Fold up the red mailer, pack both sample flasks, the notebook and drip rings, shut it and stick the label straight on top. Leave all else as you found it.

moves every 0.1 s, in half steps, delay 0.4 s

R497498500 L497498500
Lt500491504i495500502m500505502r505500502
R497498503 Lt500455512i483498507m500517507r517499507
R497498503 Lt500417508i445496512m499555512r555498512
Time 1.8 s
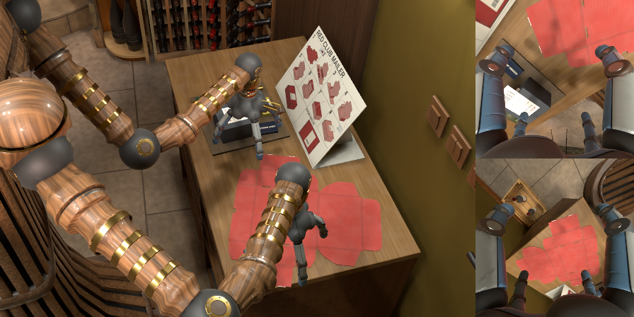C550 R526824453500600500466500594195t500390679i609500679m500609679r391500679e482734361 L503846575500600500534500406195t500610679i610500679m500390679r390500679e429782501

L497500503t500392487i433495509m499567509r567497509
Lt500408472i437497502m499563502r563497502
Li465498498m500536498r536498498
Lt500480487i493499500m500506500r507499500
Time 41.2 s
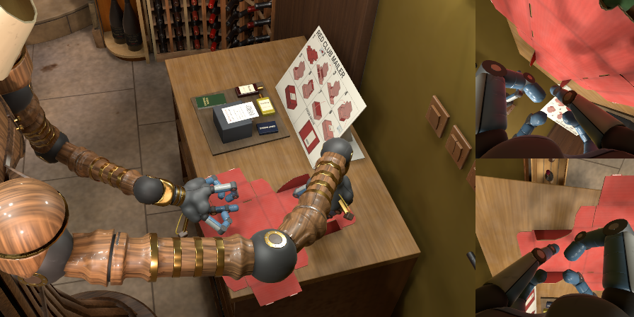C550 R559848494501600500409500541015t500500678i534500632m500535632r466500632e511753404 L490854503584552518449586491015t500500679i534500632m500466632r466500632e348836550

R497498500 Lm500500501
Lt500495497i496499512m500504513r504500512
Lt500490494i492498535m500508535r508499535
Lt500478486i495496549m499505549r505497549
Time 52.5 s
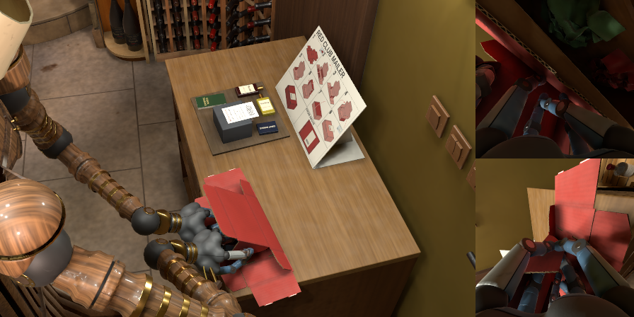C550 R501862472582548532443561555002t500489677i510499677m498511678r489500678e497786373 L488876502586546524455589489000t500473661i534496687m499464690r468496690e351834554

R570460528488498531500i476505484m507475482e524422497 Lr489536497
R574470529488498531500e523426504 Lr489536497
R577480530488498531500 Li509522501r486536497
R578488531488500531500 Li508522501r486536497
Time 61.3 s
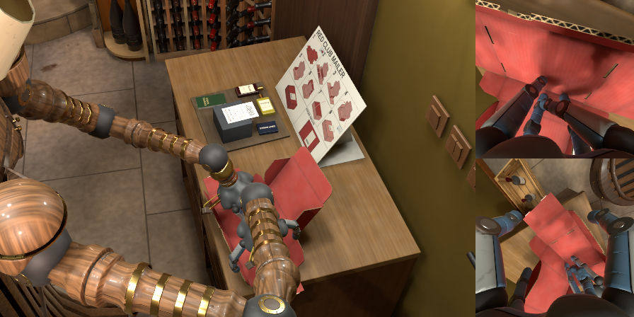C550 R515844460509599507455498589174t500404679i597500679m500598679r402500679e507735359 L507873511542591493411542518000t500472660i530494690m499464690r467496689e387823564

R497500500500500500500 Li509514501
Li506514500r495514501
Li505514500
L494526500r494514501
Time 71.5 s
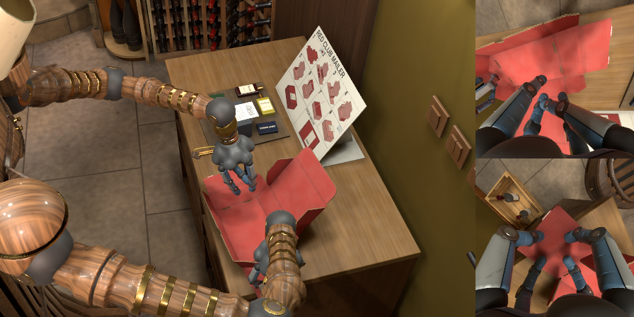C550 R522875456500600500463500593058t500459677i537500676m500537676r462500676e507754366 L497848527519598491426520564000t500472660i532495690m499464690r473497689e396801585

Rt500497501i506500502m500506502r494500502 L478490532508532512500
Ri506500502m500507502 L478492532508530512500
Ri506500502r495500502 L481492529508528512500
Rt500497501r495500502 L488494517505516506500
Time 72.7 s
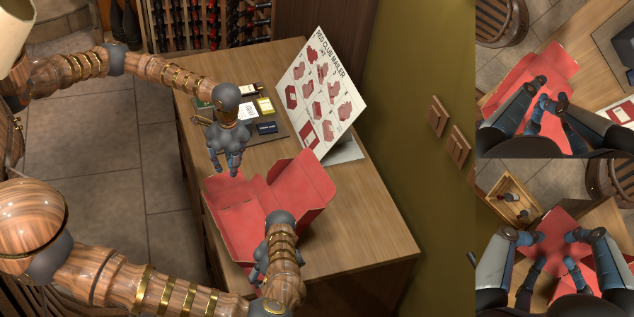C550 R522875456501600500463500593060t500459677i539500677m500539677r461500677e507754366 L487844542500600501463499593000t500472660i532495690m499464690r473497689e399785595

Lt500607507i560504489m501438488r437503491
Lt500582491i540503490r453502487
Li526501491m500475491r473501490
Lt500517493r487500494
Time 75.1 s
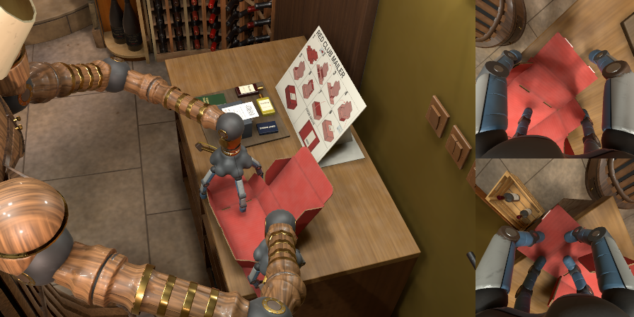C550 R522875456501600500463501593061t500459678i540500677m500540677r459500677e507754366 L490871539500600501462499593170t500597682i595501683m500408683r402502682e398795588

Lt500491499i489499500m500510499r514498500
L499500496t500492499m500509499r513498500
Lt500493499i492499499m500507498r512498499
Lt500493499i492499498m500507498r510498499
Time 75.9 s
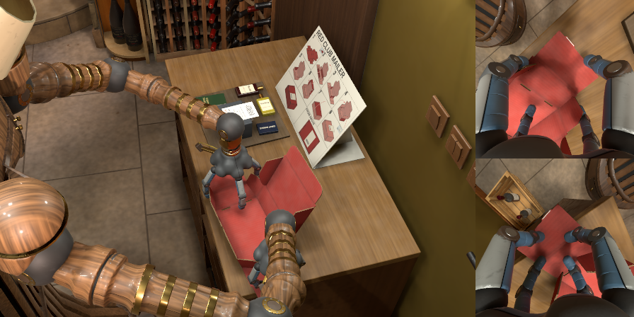C550 R522875456501600500463501593061t500459678i540500677m500540677r459500677e507754366 L490871538500600501462499593146t500587682i581501683m500421683r419502683e398795588

L500498494i498499500m500500499r501499500
L502498493499500499500i500499500m500499500r500499500
L502496493i498499500m500501500r502499500
L500496494i499499500m500499500r500499500
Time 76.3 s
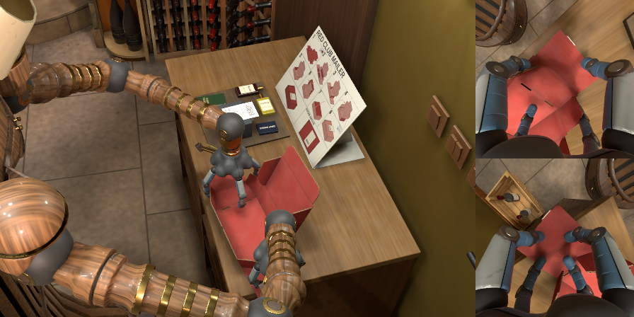C550 R522875456501600500463501593061t500459678i540500677m500540677r459500677e507754366 L490871538500600500462500593136t500581680i576501681m500426681r424501681e398795588

L500498494497500500500i498499500m500501500r502499500
L500498494i499499500m500499500r500499500
L500498494t500499500i496499500m500502500r503499500
L500498494t500498500r504499500
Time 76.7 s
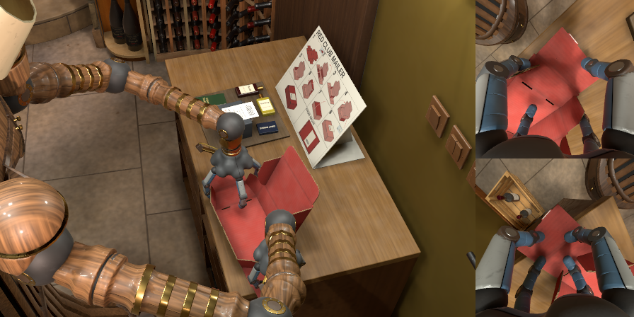C550 R522875456501600500463501593061t500459678i540500677m500540677r459500677e507754366 L490870537501600499462501593136t500581680i577501681m500425681r424501681e398796588

Lt500485498i482499497m500516497r517499497
Lt500484498m500516497r517499497
Lt500484498i482499497m500516497r518499497
Lt500484498i481499496m500516497r519500497
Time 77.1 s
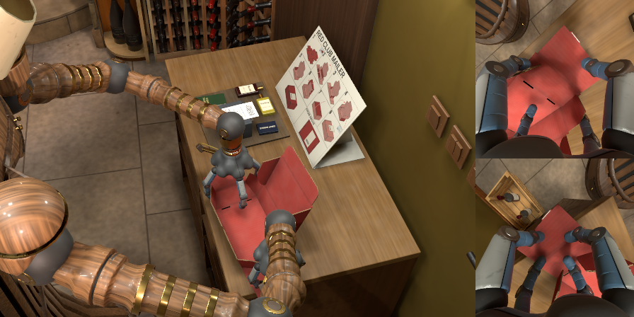C550 R522875456501600500463501593061t500459678i540499677m500540677r459500677e507754366 L491870536501600498462503593135t500580680i576502681m500426681r424501681e398796587

Lt500485498i482499496m500515497r518500497
Lt500500501i502499501m500495501r498500501
L500498500i510499503r491499502
Li513499503m500489503r488499503
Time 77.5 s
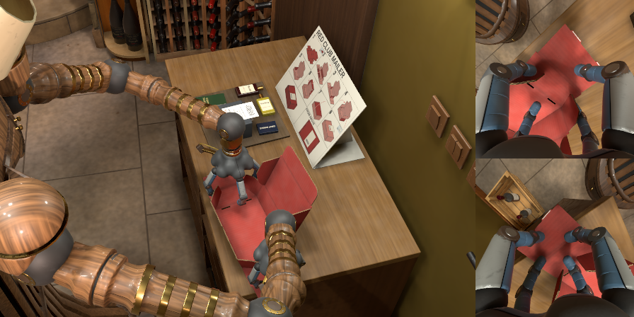C550 R522875456501600500463500593061t500459678i540500677m500540677r459500677e507754366 L491870536501600498462503593100t500562678i560501678m500443678r440500678e399796587

Li508499501r493499501
Lr496499501
hold
Lt500499500i502499500m500501500r498499500
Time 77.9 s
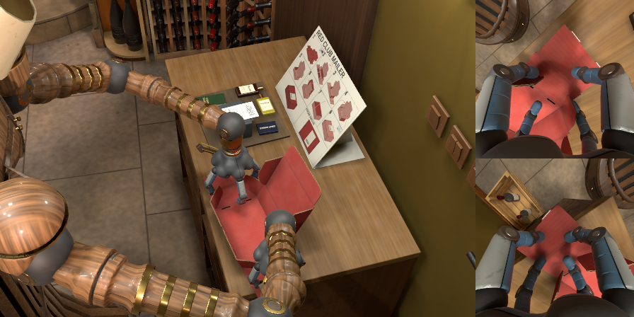C550 R522875456501600500463500593061t500459678i540500677m500540677r459500677e507754366 L491870536501600498462503593096t500559678i559500679m500443678r441501679e399796587

L500500497499500499500t500500501i499500500r502499499
Lt500496500i493500499m500507499r508499498
L502498496499500499500t500493498i487499497m500512497r514500497
L500496494t500490497i483499496m500515496r517500496
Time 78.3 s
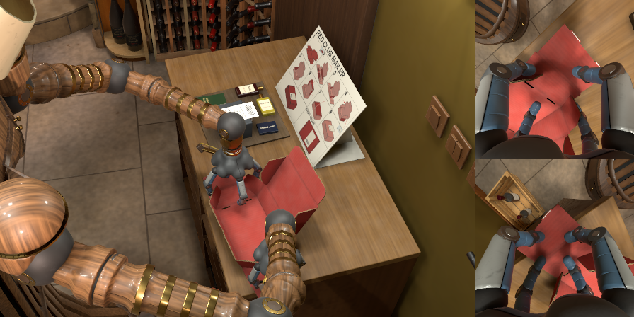C550 R522875456501600500463500593061t500459678i540500677m500540677r459500677e507754366 L491870536501600498462503593100t500560679i564500679m500440679r436501680e399796587

L500498494499500499500t500493498i487499497r513500497
L500498494t500495499i490500498m500507498r510499498
L500498497497500500500t500499500i496500500m500502500r504499500
L502498496t500499500i496500500m500501500r504499500
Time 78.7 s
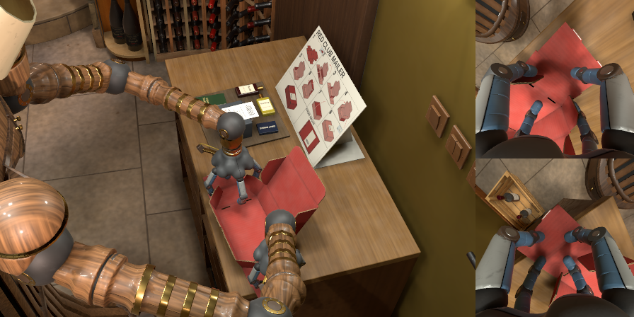C550 R522875456501600500463500593061t500459678i540500677m500540677r459500677e507754366 L491870535502600497462504592086t500554678i558500678m500449677r443500678e398796587

L502498496499500499500i498499500m500500501r502500500
L500498494t500498500i496499499m500502500r504499499
hold
Lt500490499i488499498m500511498r512499498
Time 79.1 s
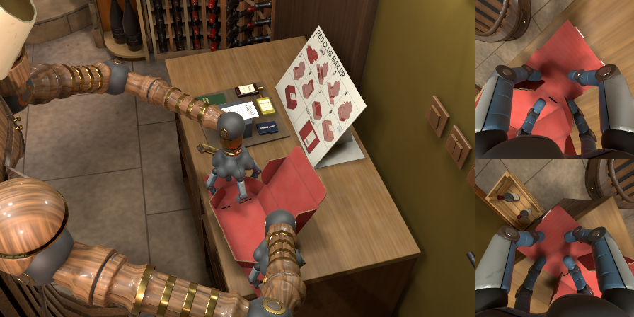C550 R522875456501600500463500593061t500459678i540500677m500540677r459500677e507754366 L492870534502600495462505592072t500548676i549501676m500457675r452500676e398797587

hold
Lt500491499i489499498m500510498r511499498
Lt500493499i491499498m500508499r510499498
L502498496496500498500t500496500i495499499m500504500r505499499
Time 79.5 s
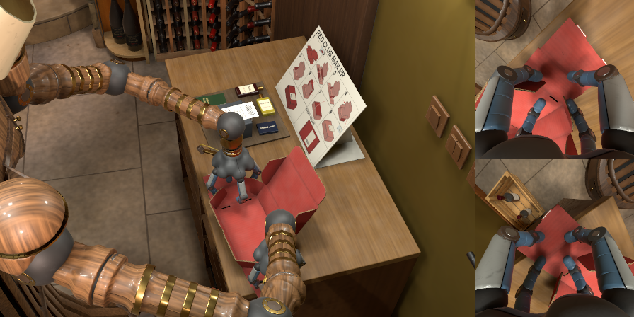C550 R522875456501600500463500593061t500459678i540500677m500540677r459500677e507754366 L492869534503600495462506592068t500547676i546501676m500459675r454501676e398797587

L503498489487500495500t500495500i493499499m500505500r507499499
L505498482481500491500t500495500i493500499m500506499r507499499
L508498476478502491500t500494499i493500499m500506499r507499499
L508500473478500491500t500495498i493499498m500506498r507499498e480520494
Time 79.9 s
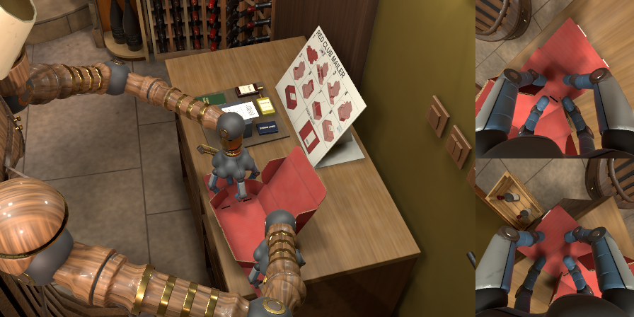C550 R522875456501600500463500593061t500459678i540500677m500540677r459500677e507754366 L492869533503600494462506592045t500535675i535501674m500471673r466501674e398797587

L509502472478500491500t500495499i493499498m500505499r507499498
L508502476479500492500m500504500
L503500489t500497500i496499499m500503499r504499499
L497500506i498499500m500501500r501499500
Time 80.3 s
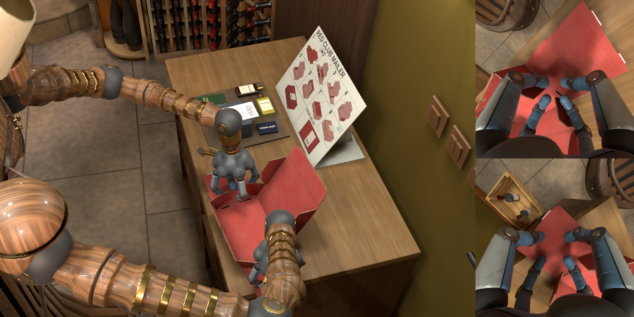C550 R522875456501600500463501593061t500459678i540499677m500540677r459500677e507754366 L494869529508598480464522591032t500529675i528501674m500477673r472501674e393801586

L485502531t500504502i504499503m500494503r495499503
R497500497t500501500i499501500m500499500r502500500 L475504556503500500500t500511504i513499506m500485506r487499506
R499478496t500505499i493500499m500493499r508500499 L472504564t500519504i521500506m500476506r478500506
R499448493504500502500t500510497i486500496m500486496r515500496 L472500564503500500500t500516503i518500504m500480504
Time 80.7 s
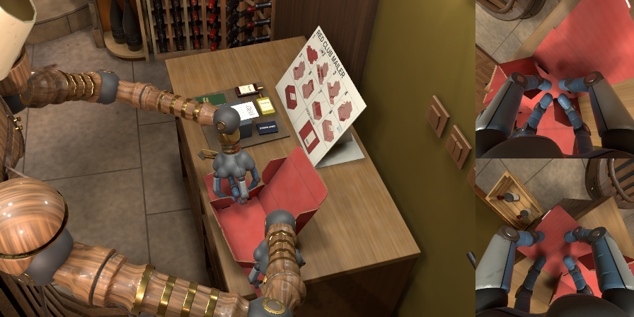C550 R522875456501600500463501593061t500459678i540499677m500540677r459500677e507754366 L495869525512594469464533587023t500524674i522501672m500481672r478501672e389805584

R502416490508500503500t500511497i485500495m500485495r515500495e496454460 L471496565504500502500m500487502r488500502e472482523
R500404492514502506500t500496502i505500503m500505503r495500503e492450453 L468492565
R499432499511504506500t500498503i504500504m500504504r496500504 L476492544
R497476503t500503503i499500504m500500504r501500504 Li501500500
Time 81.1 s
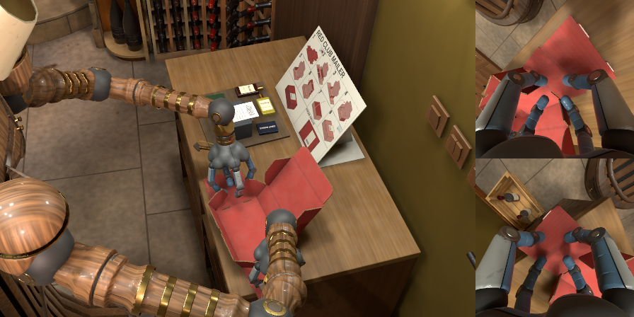C550 R523872455500600500463500593055t500462677i537500677m500537677r463500677e507753365 L491871537513595470464532588055t500539678i537500678m500464678r463500678e383805587

Rt500510501i491500501m500491501r509500501
Rt500512500i489500500m500489500r511500500
Rt500503499i497500499m500497499r503500499 L500500500
Rt500507496i490500495m500490495r510500495 L497498500
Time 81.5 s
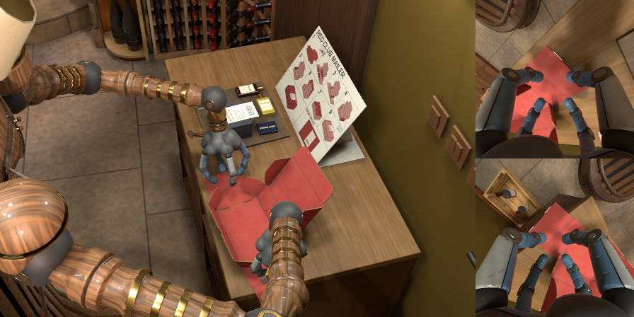C550 R522856454498600508465492593050t500464678i534500678m500534678r466500678e506743355 L485869548512595472464531588069t500545679i544500679m500456679r456500679e375802592

R497496500t500504500i496500500m500496500r504500500
R495486513503508503500t500502499i497500499m500497499r503500499 L488494514
R491474528508516506500t500504498i494500497m500494497r506500497 L479492533
R487466536511520509500t500500501i501500501m500500501r500500501 L482494528
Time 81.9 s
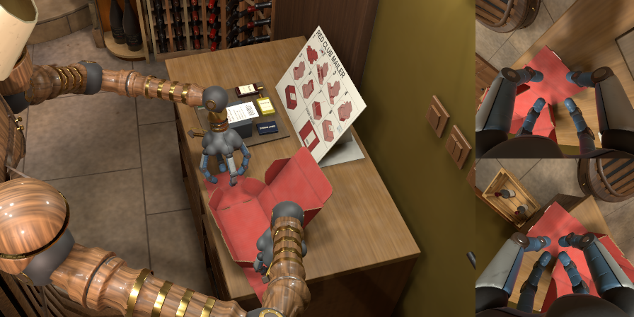C550 R523856455497600508465492593030t500475678i524500678m500525678r475500678e506743356 L486870549512595472464531588069t500545679i545500679m500456679r456500679e375802592

R486466538511522509500t500501500i499500500m500499500r501500500 L491498511
R487478545511526509500t500504499i494500498m500494498r506500498e502514511 L497498500
R484492553512530510500t500500501i502500502m500502502r498500502e504524519
R484500559511532512500t500501500i499500500m500499500r501500500e503532521
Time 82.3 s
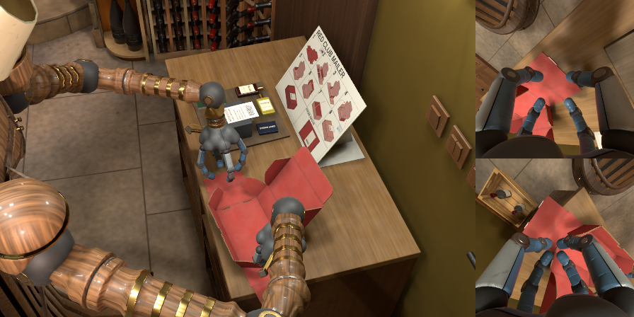C550 R522852459495599512473487595018t500480676i518500675m500518675r482500675e506744356 L483869553512595472464531588069t500545679i545500679m500456679r456500679e372801593

R482500560511532512500t500496502i506500503m500506503r495500503e503534524
R481498562511532512500t500498502i503500502m500503502e502534523
R480498560512532510500e501536524
R481502559512534510500t500500501e499536523
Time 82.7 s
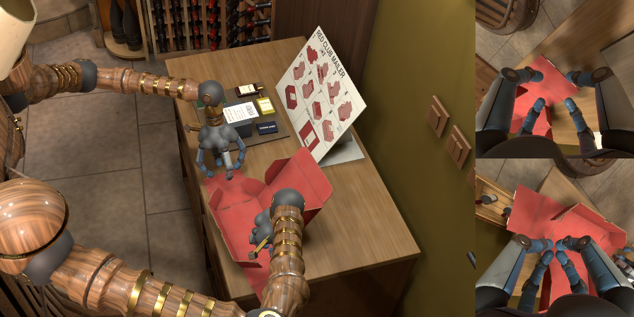C550 R518848470491597521495478597016t500481677i517500676m500517676r483500677e506747357 L483868554512595472464531588069t500545679i545500679m500456679r456500679e371801593

R482506557511532512500e499534523
R486532546510526507500
R489562532507518504500
R492584515
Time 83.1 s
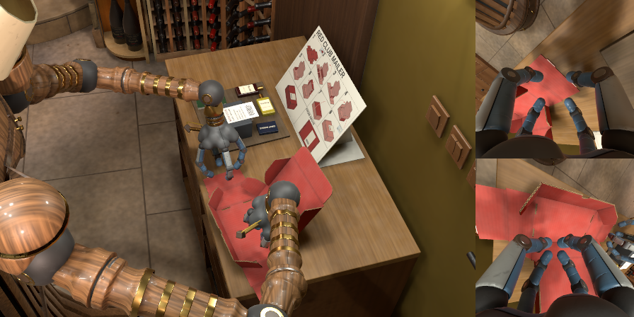C550 R515848485489594532522471593022t500479679i521500679m500521679r480500678e506753362 L483868554512595472464531588069t500545679i545500679m500456679r456500679e371801593

R497590503503502500500e487556518
R497570497e490538512
R499542496 L499500499
R499528496 L499510496
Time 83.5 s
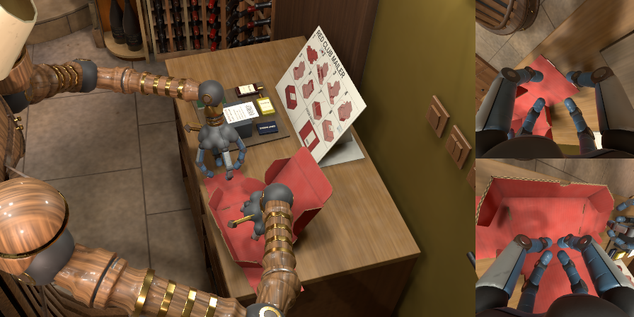C550 R512858495489592539540468586022t500479679i521500679m500521679r480500678e506763367 L483868554512595472464531588069t500545679i545500679m500456679r456500679e371801593

R497524497 L500522494
R499514499 L500518497
hold
Rt500495502
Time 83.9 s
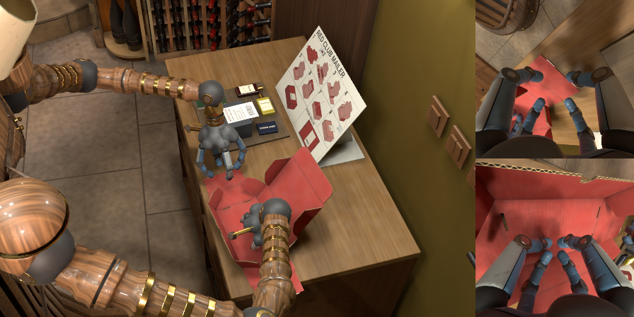C550 R512872495489591540540468586022t500479679i521500679m500521679r480500678e503772370 L483869554512595472464531588069t500545679i545500679m500456679r455500679e371801593

hold
Rt500494503r499499501 L500500497
R499510499t500493503 L500500494500502500500
R499512499t500493504 L499500490
Rt500492504 L499500487
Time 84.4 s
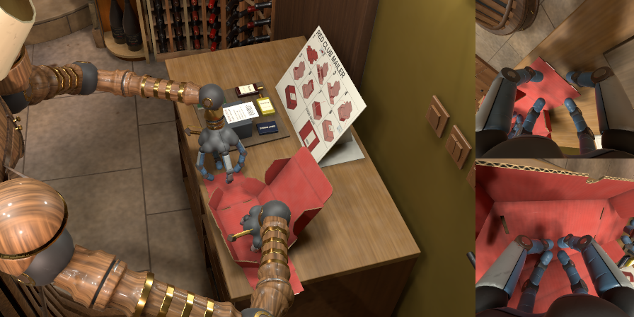C550 R512874495489591539540468586018t500483677i521500679m500521679r480500678e503774370 L483872553512595472464531588069t500545679i545500679m500456679r455500679e372802592

Rt500491505r497499502 L500500486
Rt500490505 L505498482
L506498478
Rt500489506 L508498476
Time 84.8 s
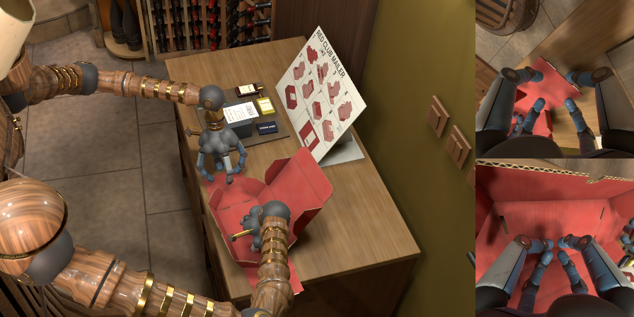C550 R512874495489591539540468586018t500483677i521500679m500521679r481501678e503774370 L483872552512595472465531588069t500544679i545500679m500456679r455500679e372802592

Rt500488506r496498502 L508496476
L506498480
Rt500487506 Lt500495499
Rr496499502 L502498490t500492498
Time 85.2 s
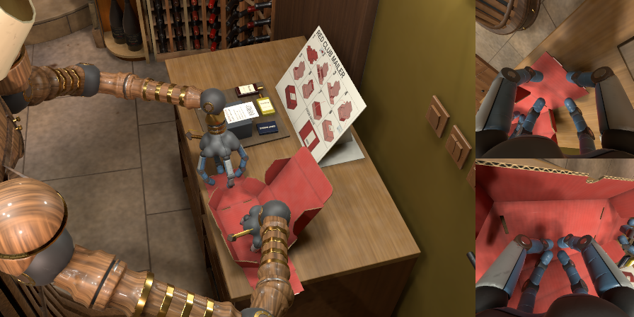C550 R512874495489591539540468586019t500483677i521500679m500521679r481500678e503774370 L484872548511595472465530588070t500545679i545500679m500456679r455500679e374803591

Rt500486507 L502492490496502498500t500491498
R499514499r495499502 L500488492t500489498
Rt500485507 L502486493t500487497
L502490493t500486497
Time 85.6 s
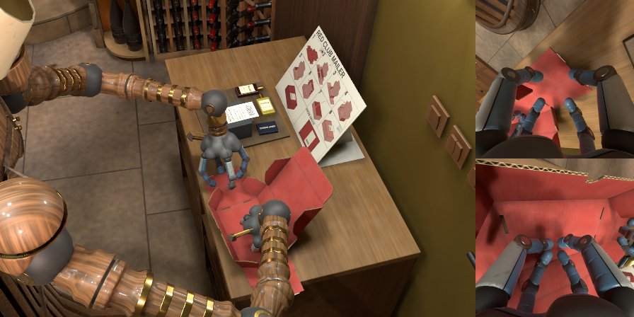C550 R512873495489591539540468586019t500482677i521500679m500521679r480500678e503774370 L485871546511596473464529589076t500551680i545500679m500456679r455500679e376803591

Rt500484507 Lt500485496
L502498490t500484496
Rt500483507 Lt500484495
Rr496500502 Lt500483495
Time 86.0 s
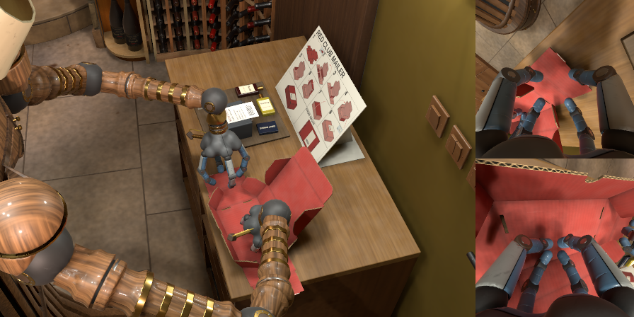C550 R512873495489591539540468586020t500482678i521500679m500521679r479500679e503774370 L485869546511595472465530589076t500551680i545500679m500456679r455500679e376803591

Rt500482507 L503496486499502499500t500483495
L505490485500502500500t500483495e511492503
Rt500482507 L503488483500500500500t500483494e513492505
L503488483500500500500t500483494
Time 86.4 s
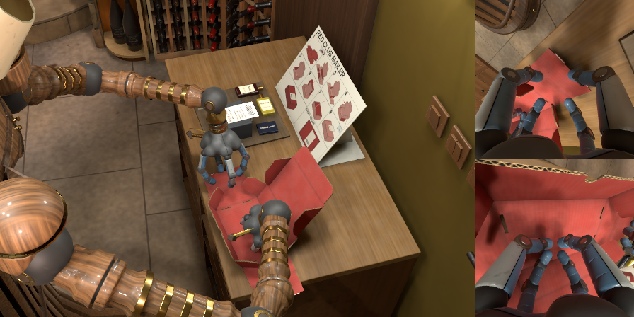C550 R512873495489591539540468586020t500481678i521500679m500521679r479499679e503774370 L485869547511596473464529589074t500549680i545500679m500456679r455500679e376802591

L502486482503502500500
L504484480504502502500
Rr497501502 L505486479506502503500
Rt500483507 L506486478506502503500t500488496
